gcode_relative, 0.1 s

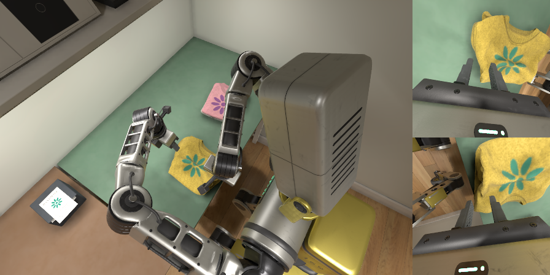R 268 -13 874, 17 -18 -97, 98 8 16, 36. L 484 -5 874, -17 -19 -97, -99 1 17, 36. Base. Camera 137 228 1595, 31 -41 -86, -81 -58 -2

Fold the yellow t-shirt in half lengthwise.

T1 G91 G1 X1.8 Y-9.8 Z1.5 A0.9 B1.8 C0.0 S35.8
T2 G91 G1 X-0.2 Y-9.8 Z1.3 A1.2 B-1.3 C0.2 S35.6
